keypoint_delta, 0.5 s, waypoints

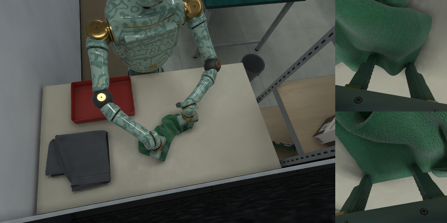R 44 1118 205, 33 94 -11, 33 0 94, 68. L 173 1118 349, 6 96 -25, 94 3 35, 51. Base. Camera 1136, 5 93 37, 100 -6 0

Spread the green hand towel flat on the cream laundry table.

R499503500502500505499500494 L500503499506499503497499499 B500500500
